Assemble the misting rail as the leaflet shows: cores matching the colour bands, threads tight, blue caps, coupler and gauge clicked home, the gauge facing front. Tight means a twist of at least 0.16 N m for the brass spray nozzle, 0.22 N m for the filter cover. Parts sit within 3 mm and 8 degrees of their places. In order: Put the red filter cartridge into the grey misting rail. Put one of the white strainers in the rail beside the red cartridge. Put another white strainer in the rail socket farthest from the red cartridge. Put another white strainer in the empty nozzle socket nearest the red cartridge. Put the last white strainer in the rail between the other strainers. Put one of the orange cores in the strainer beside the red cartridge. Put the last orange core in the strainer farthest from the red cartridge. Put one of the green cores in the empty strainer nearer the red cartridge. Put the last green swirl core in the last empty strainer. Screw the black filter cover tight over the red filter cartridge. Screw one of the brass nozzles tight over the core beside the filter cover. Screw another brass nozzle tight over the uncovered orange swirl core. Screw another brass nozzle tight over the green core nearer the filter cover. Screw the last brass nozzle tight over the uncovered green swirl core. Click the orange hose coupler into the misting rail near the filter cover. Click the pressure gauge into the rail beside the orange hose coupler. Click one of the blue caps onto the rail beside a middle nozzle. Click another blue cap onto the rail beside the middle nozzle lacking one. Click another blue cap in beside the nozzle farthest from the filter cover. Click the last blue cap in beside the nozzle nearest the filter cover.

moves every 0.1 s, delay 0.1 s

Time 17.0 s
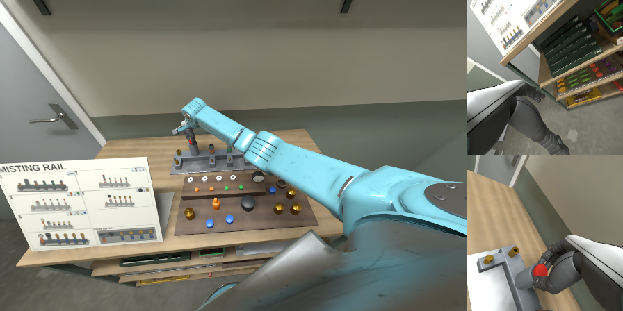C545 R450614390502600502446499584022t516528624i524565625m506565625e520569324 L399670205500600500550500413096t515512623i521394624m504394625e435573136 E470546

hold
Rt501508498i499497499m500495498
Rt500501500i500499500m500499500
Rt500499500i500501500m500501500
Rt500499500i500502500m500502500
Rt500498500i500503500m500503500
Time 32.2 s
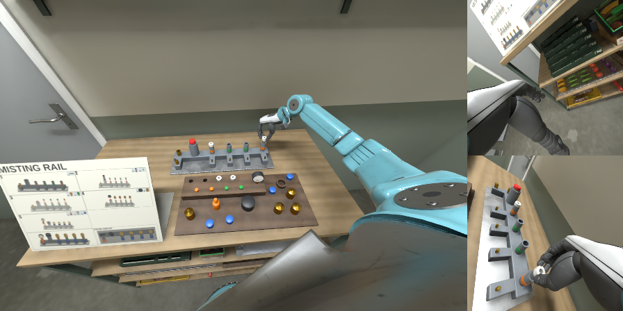C545 R535614398498600499426499568014t515532625i524561626m507560626e586573320 L399670205500600500550500413096t515512623i521394624m504394625e435573137 E470546

R500510500
R500507500
R500504500
R500502500
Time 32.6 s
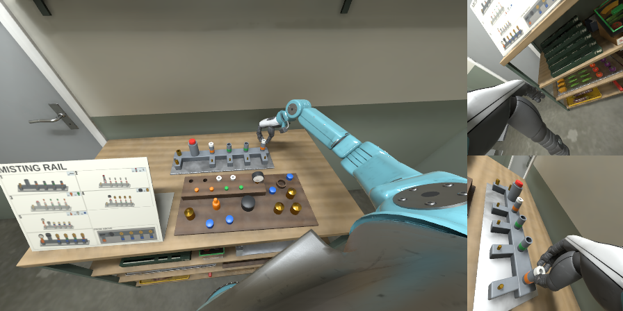C545 R535619398499600499426500568014t515532625i524561626m507560626e585574319 L399670205500600500550500413096t515512623i521394624m504394625e435573137 E470546

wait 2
Rt501506499i499496499m500498499
R500500500t500501500i500500501m500499500
Rt500499500i500501500m500501500
Rt500499500i500502500m500502500
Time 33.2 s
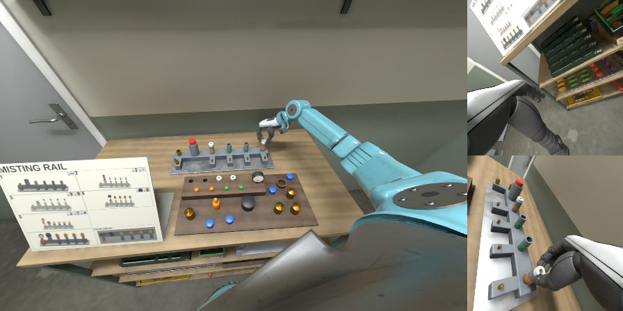C545 R535619398499600499426499568015t515531625i524561626m507560626e585575319 L399670205500600500550500413096t515512623i521394624m504394625e435573137 E470546

R500500500t500498499i500502499m500503499
R500498500t500498500i500503500m500503500
R500489499t500494500i500506500m500506500
R498479497t500496500i500505500
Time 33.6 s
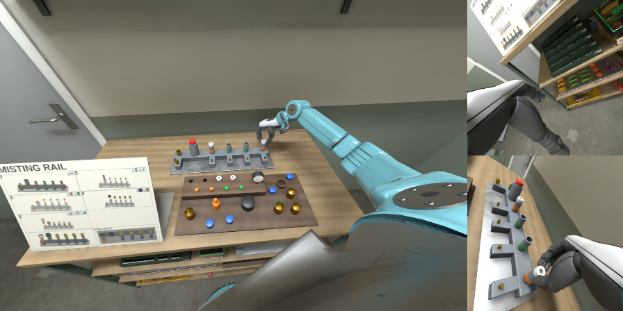C545 R535619398499600499426500568020t515529625i524563626m507563625e585574319 L399670205500600500550500413096t515512623i521394624m504394625e435573137 E470546

R489475487
R479477476t501500500m499501500
R471485465t501501500
R466494458
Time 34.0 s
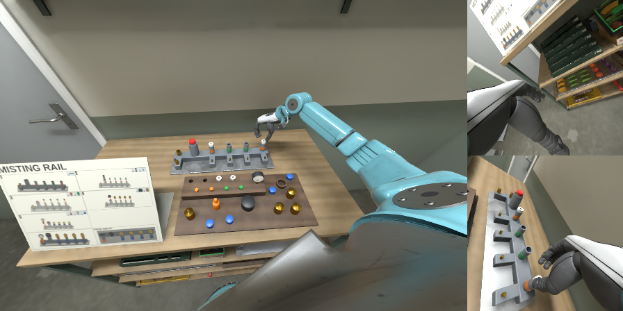C545 R530610392499600500427499568028t515525625i524568626m507568626e589572319 L399670205500600500550500413096t515512623i521394624m504394625e435573137 E470546

R463501455
R463506456500500500500
R463511457
R464515457
